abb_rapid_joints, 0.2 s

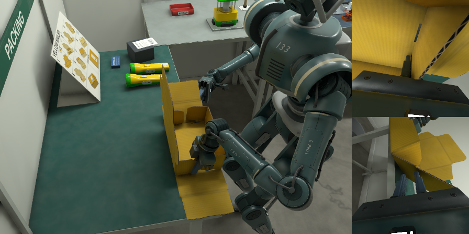R joints -33 35 -5 111 140 -40 -28, 327 -170 849, 60 80 1, -1 -1 100, 22. L joints 41 45 -66 119 38 -85 66, 413 165 820, 33 -2 -95, 0 100 -2, 2. Torso joints 402. Base. Camera 603 864 1737, -13 -73 -67, -98 18 -1
T_ROB_R: MoveAbsJ [-32.6,35.4,-4.8,111.0,139.6,-39.9,-27.7], vmax, fine, tool0;
T_ROB_R: g_MoveTo 21.9;
T_ROB_L: MoveAbsJ [40.7,44.9,-65.7,119.2,38.0,-85.3,65.9], vmax, fine, tool0;
T_ROB_L: g_MoveTo 2.5;
Set_torso [401.8];
Set_base [0.0,0.0,0.0];

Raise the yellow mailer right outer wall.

T_ROB_R: MoveAbsJ [-29.2,38.8,-6.3,110.7,139.2,-41.9,-24.1], vmax, fine, tool0;
T_ROB_R: g_MoveTo 36.2;
T_ROB_L: MoveAbsJ [39.7,44.4,-67.2,117.9,34.7,-84.1,66.1], vmax, fine, tool0;
T_ROB_L: g_MoveTo 0.0;
